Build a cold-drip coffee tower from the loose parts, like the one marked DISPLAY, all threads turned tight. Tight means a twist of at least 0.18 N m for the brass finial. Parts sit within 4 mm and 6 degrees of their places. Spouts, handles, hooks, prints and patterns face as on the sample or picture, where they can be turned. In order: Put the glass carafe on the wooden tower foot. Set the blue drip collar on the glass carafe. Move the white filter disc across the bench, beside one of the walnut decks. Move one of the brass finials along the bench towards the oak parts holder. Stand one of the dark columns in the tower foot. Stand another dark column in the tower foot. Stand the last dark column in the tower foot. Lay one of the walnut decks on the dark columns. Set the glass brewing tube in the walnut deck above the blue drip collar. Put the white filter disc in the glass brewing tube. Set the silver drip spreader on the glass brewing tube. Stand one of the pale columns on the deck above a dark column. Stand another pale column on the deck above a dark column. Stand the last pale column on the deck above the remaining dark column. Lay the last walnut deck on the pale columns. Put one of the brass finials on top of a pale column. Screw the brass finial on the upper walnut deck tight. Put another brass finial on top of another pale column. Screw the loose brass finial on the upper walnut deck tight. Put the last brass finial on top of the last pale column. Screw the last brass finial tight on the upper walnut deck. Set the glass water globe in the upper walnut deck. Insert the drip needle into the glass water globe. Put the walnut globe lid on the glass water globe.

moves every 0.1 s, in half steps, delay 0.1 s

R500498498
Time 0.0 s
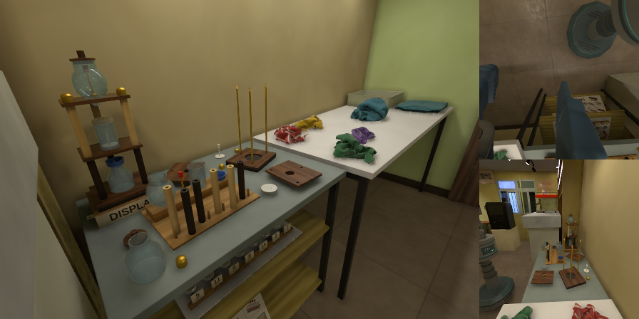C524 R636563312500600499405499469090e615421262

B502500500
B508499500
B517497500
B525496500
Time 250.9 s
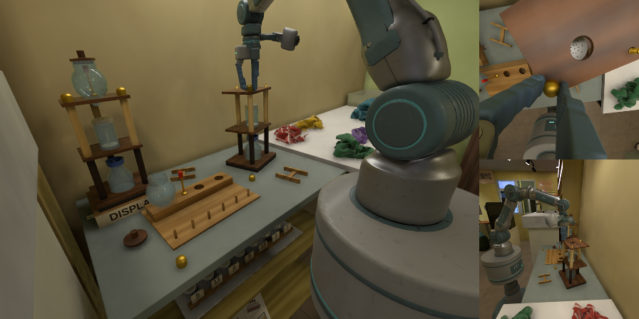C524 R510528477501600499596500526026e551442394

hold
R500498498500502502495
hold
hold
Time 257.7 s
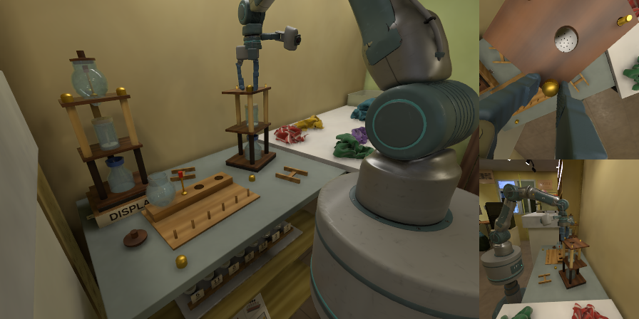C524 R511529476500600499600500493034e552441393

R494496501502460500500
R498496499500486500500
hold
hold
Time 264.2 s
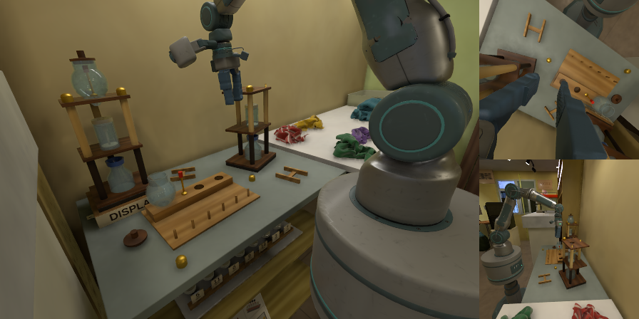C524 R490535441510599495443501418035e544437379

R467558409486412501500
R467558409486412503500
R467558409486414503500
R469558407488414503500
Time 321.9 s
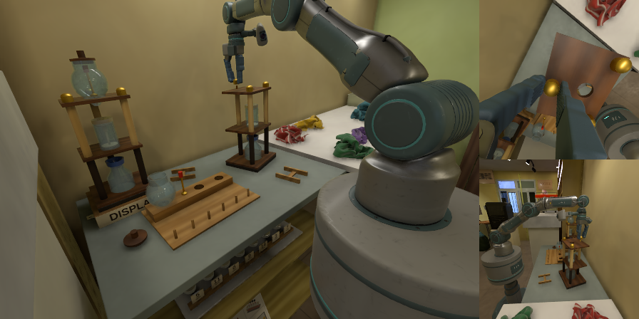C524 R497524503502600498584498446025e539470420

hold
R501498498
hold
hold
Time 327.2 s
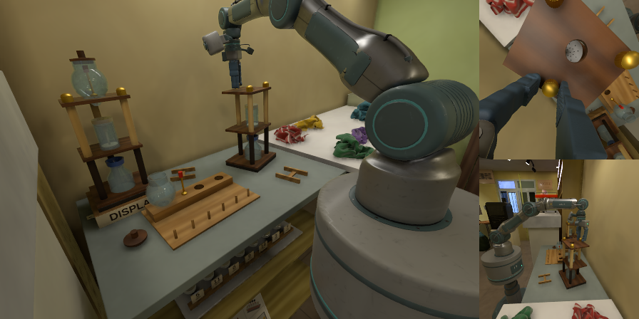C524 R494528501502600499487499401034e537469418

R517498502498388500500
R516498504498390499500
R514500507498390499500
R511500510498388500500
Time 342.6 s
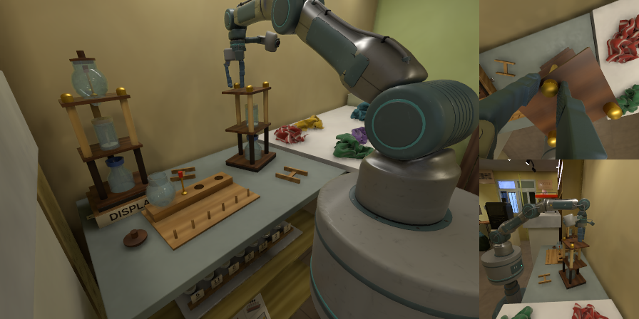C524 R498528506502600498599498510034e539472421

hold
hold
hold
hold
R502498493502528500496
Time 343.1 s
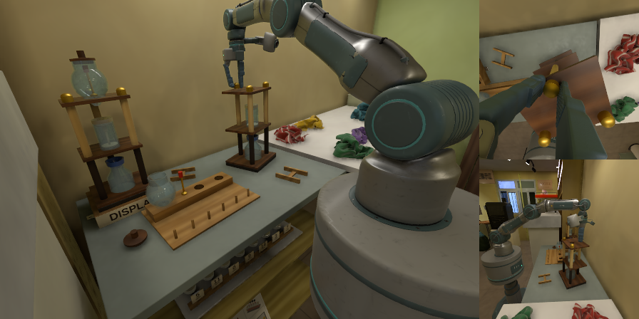C524 R497529506502600498596498528026e538474422

R502498491502558500500
R501498487502584500500
R501498485502600500500
R497498486502610500500
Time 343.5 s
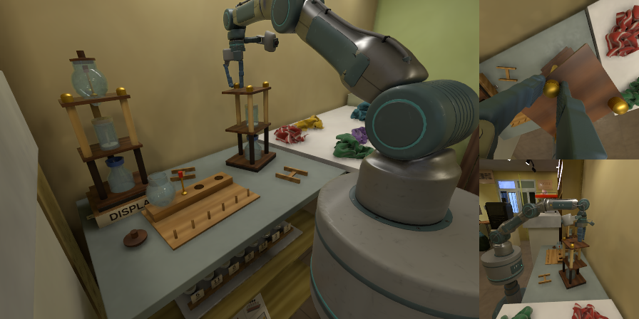C524 R497529505502600499600498500026e538471420

R495498487500612500500
R493498489500612500500
R492498492500606500500
R494498493500580500500
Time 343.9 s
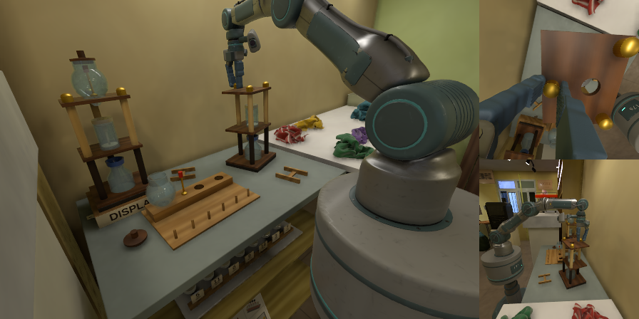C524 R496529503503600499560497420026e538469419

R495498497500552502500
R498498499500540502500
R498498499502536501500
R498498499502536500500
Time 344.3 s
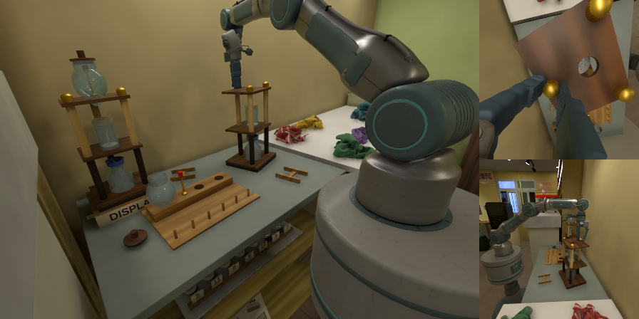C524 R495529502503600498521498402026e537470419

R498498499500542500500
R496498499502568500500
R492498502502594500500
R493498504502608500500
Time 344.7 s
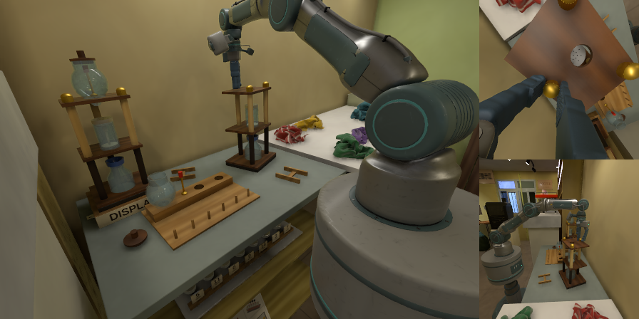C524 R494529502503600498481499402026e536471419

R493498506504610501500
R496498507504610501500
R498498509504608499500
R500498508504594499500
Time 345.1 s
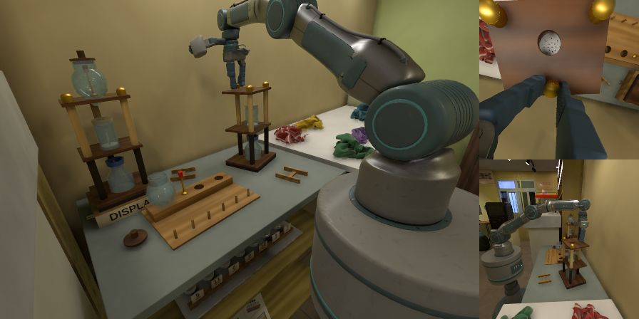C524 R491529503503600497416501446026e535475422

R501498506504572499510
R505498503502540500508
hold
hold
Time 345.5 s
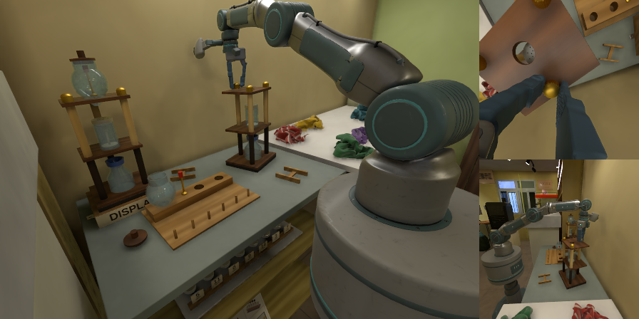C524 R491529505502600497400502497032e534480424

R505498497502494500500
R502498493500472500500
R499498488500444500500
R500498484500416500500
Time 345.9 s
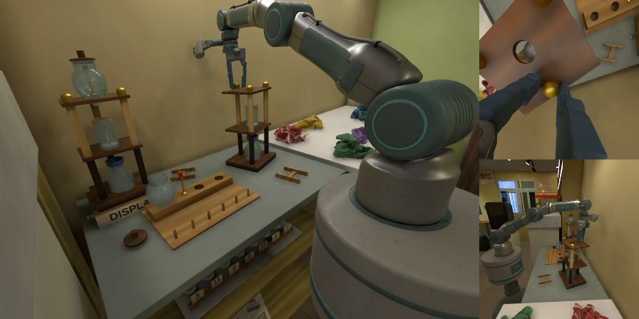C524 R491529505502600497400502490034e534479424

R508496482499396502500
R513496485499390502500
R516496488498388500500
R516496490498388500500
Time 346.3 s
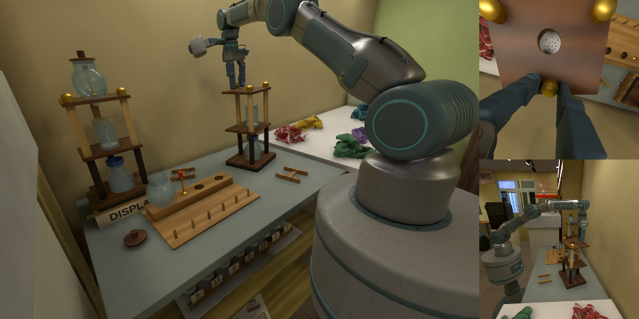C524 R491529502502600498431500428034e535472420

R518498491498390500500
R519498495498390500500
R518498498498388500500
R517498502498388500500
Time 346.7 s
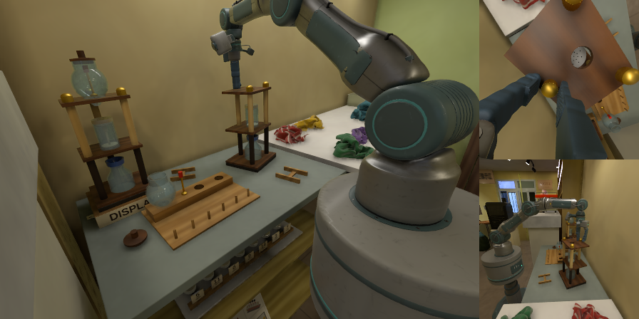C524 R494529501502600499496499400034e538468418

R516496504498388500500
R514498507498390500500
R511498510498390500500
R509498512500388500500
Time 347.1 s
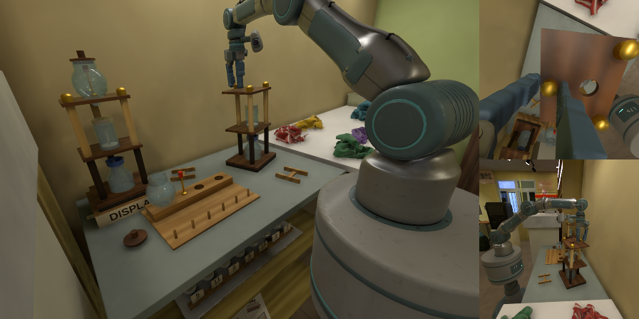C524 R497529502502600499572498430034e539468418

R505498513500392500500
R500498508500408500500
R495498503500428500488
R496498499500460500500
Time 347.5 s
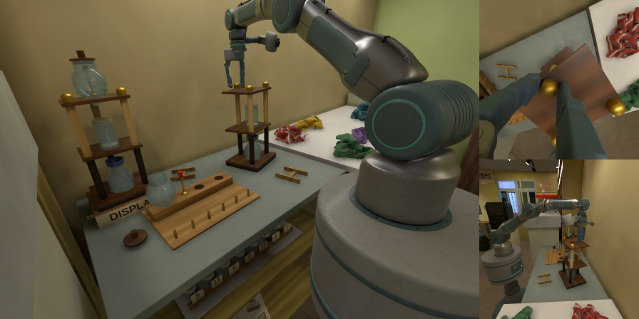C524 R498529505502600498600498503034e539472421

R500498498
R501498498502500500500
R501496498502500500500
hold
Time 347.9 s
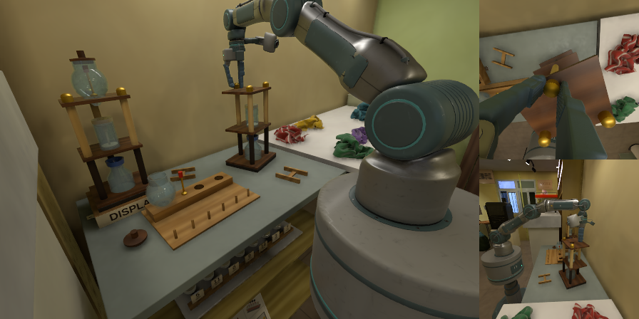C524 R497529506502600498596499528025e538473422

hold
R503496495502528500500
R502496491502560500500
R501496489502586500500
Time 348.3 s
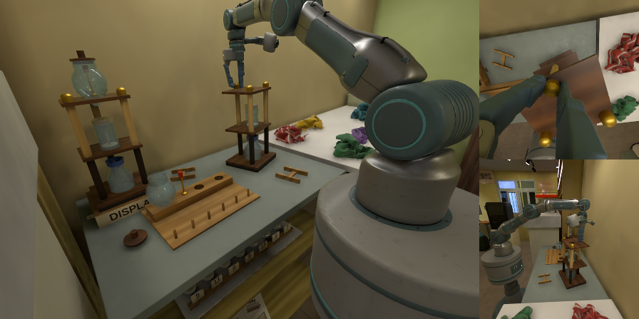C524 R497529506502600498596498526025e538473422

R501496487502602500500
R499496486502610500500
R497496488500608500500
R496496491500582500500
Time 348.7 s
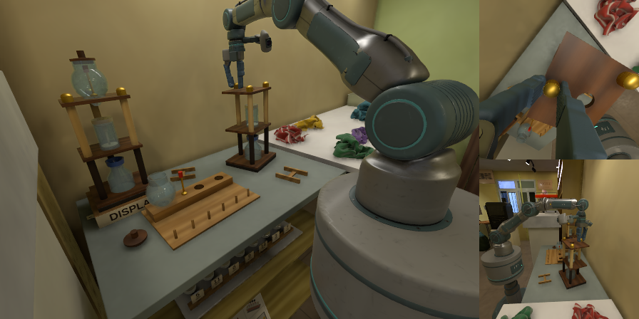C524 R497529504502600499592498461025e539469419

R499496494500554500500
R499496496500538500500
R499496496500536500500
R499496496500536500500
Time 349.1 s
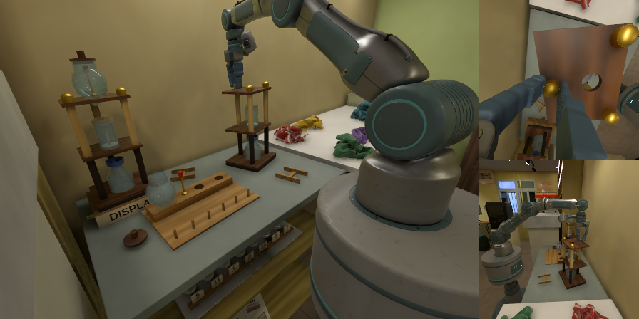C524 R496529502503600499556498417025e538469419

R499496496500542500500
R495496497502568500500
R493496498502594500500
R491498498502608500500
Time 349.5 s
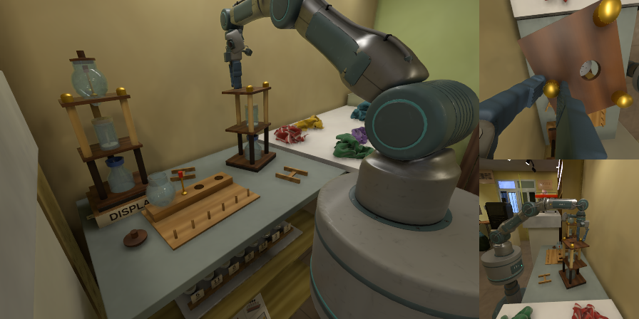C524 R495529502503600498530498405025e537469419

R490498500502612500500
R493498504502612501500
R493498506504610501500
R496498507504610499500
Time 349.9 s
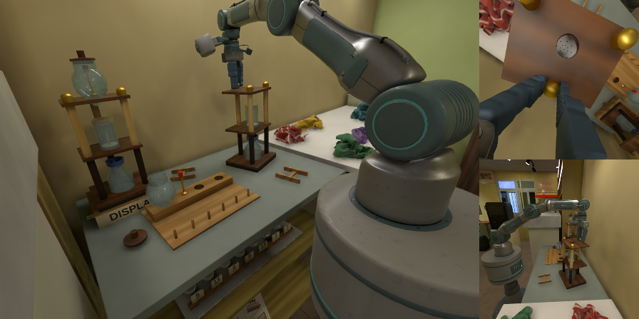C524 R492529502503600497444500417025e535473421

R498498509504608499500
R500498508504594501500
R501498506504572501510
R502498501502540500509
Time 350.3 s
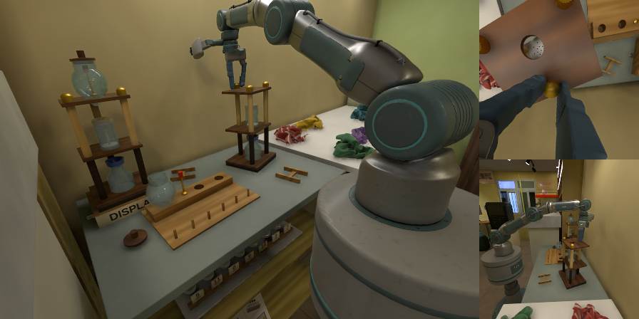C524 R491529504503600497402502480025e534478423

hold
hold
R503498495500494502500
R500498492500472502500
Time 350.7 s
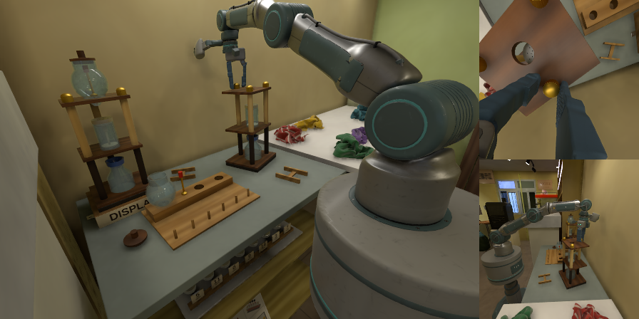C524 R491529505503600497400503498034e534480424

R499498488500444500500
R502496485500416500500
R508496484498398500500
R513496485497390503500
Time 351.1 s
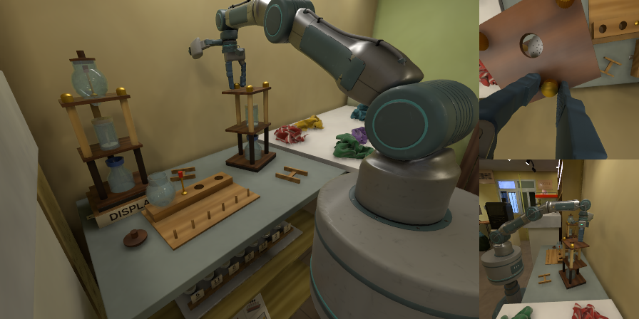C524 R490529504503600498408502461034e534476422

R515498486497388503500
R518498489498388500500
R517496492498390500500
R517496496498390500500
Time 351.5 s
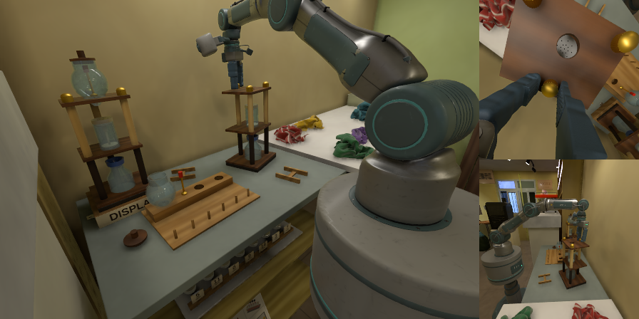C524 R493529501503600498466499406034e537470419

R518498500498388500500
R517498502498388500500
R516498504498390500500
R514498507498390500500
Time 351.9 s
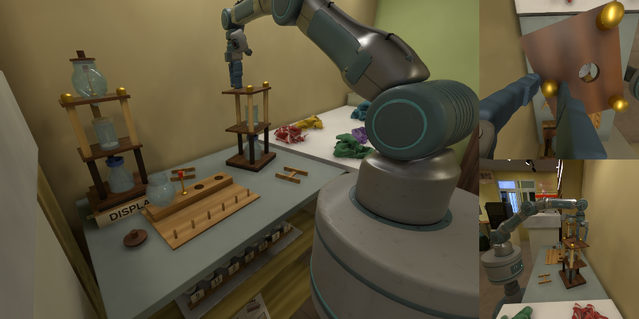C524 R496529501502600499537498407034e538468418

R513496509498388500500
R509498512500388500500
R505498511500392500500
R500498508500408500500
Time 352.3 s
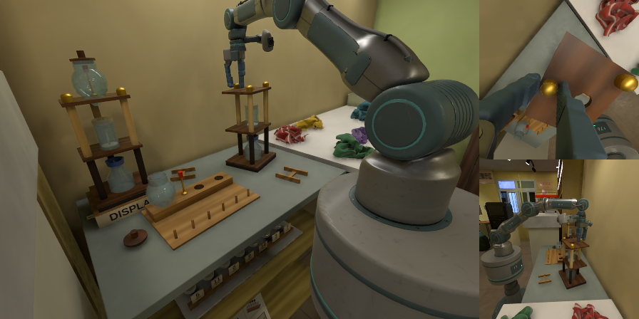C524 R498529504502600498597498475034e539470420

R495498505500428500488
R496498501500460500500
hold
hold
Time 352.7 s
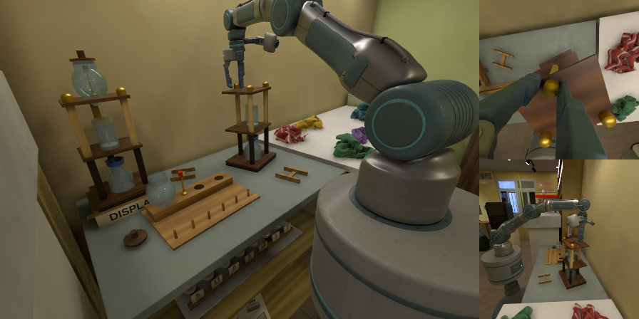C524 R497529506502600498596498528028e538474422

hold
hold
R502496493502528500496
R502496491502558500500
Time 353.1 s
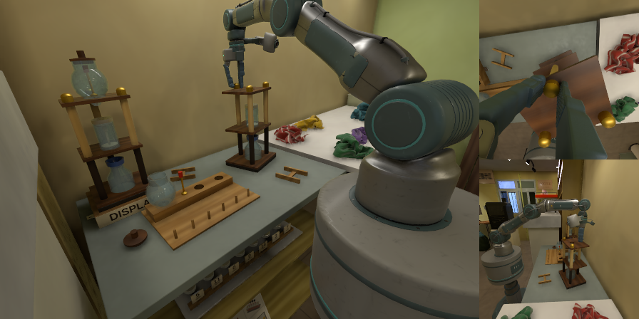C524 R497529506502600498597498526026e538473422

R501496487502584500500
R499496486500600500500
R497496486500610500500
R495496487502606500500
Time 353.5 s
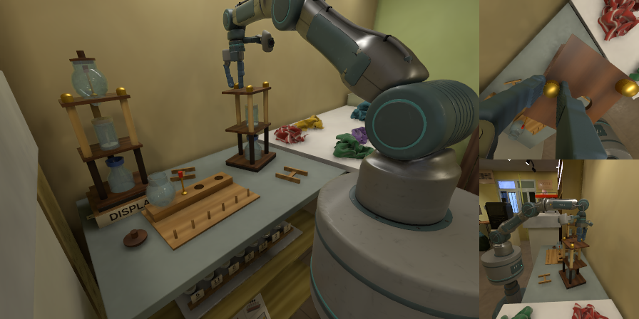C524 R497529504502600499592497461025e538470420

R496496491502580500500
R496496493500552500500
R497496495499540502500
R497496495500538502500
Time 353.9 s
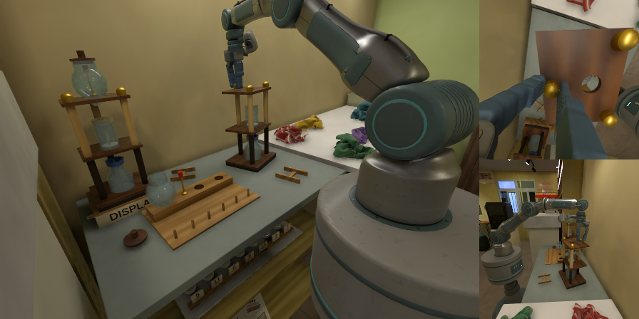C524 R496529503503600499559497419025e538469419

R497496497500536500500
R497496497500540500500
R493496496502566500500
R491496496502594500500
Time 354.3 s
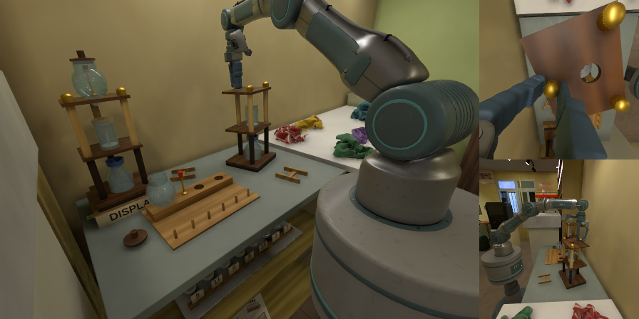C524 R495529502503600498530497405025e538469419

R489496499502608500500
R490498500502612501500
R491498504504612501500
R491498506504610501500
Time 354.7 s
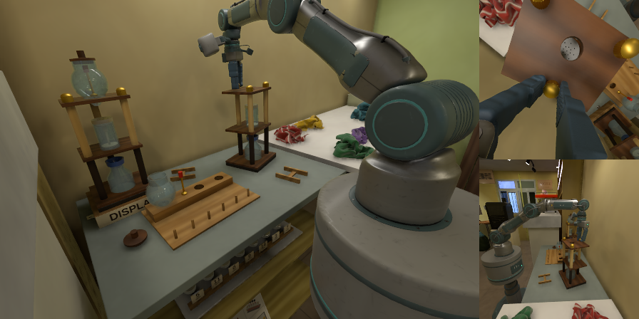C524 R493529502503600498453500412025e536472420

R494498508504610499500
R496498509504608499500
R498498509504592501500
R502498508504572501510
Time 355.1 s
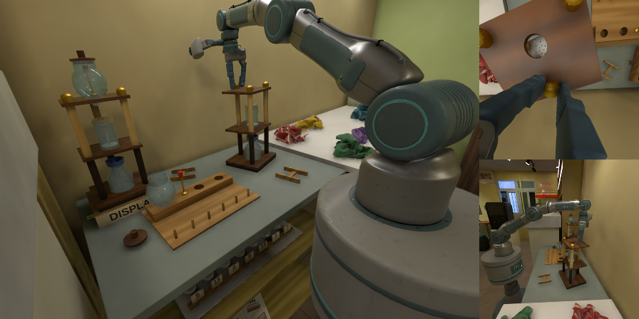C524 R491529504503600497404502473025e534477423

R503498503502540500509
R504498499502514500500
hold
R503496495500494502500
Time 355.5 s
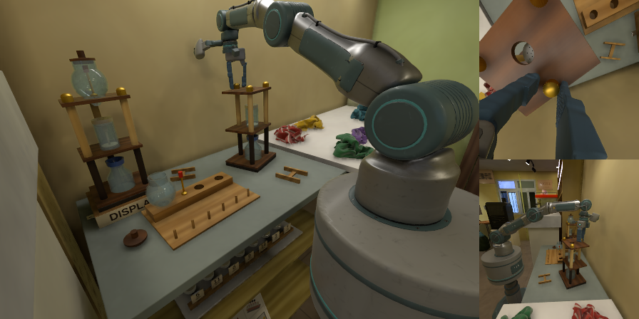C524 R491529505503600498400503499034e534479424

R501496494498470500500
R500498490498444500500
R502500483500416500500
R508496482500398502500
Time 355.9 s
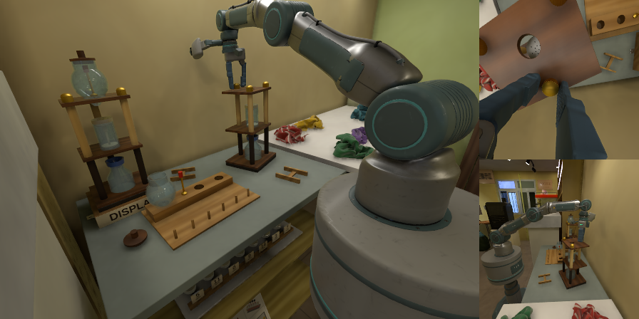C524 R490529504503600498405502470034e534479423

R512496483499390502500
R516498488496388501500
R517498492498388500500
R517496494498390500500
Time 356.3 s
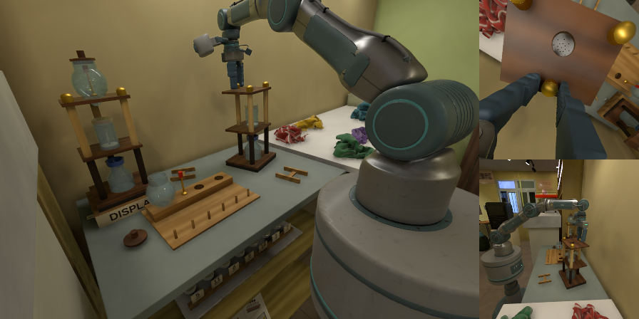C524 R492529502503600498448500415034e536471419

R519494493498390500500
R518498498498388500500
R517498502498388500500
R516498504498390500500
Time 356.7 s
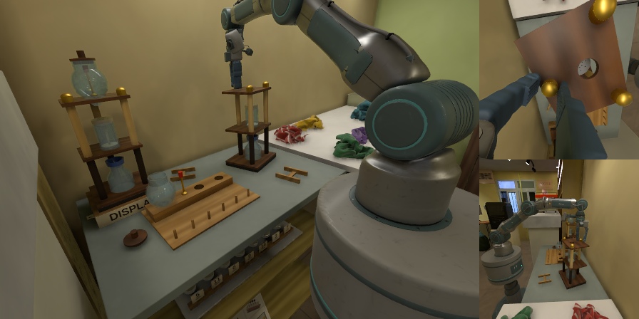C524 R496529501502600499537498407034e538467417

R514498507498390500500
R513498509498388500500
R509496512500388500500
R505498511500392500500
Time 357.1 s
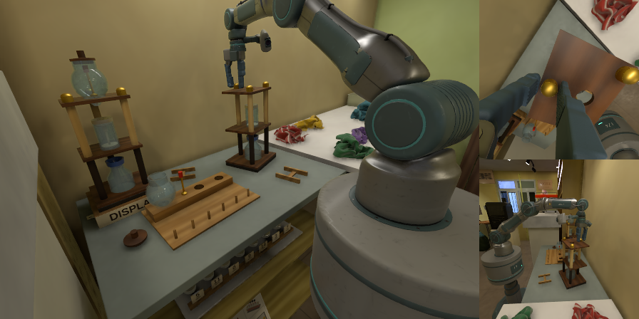C524 R498529503501600498589498455034e539469419

R498498509500408500500
R495498505500428500487
R496498501500460500500
hold
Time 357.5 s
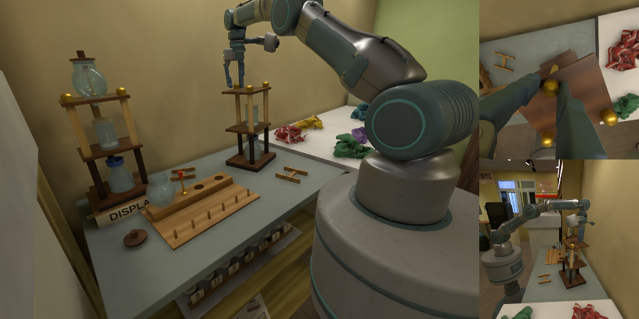C524 R497529506502600498597499526028e538473422

R501496496502500500500
hold
hold
R502496493500528500500
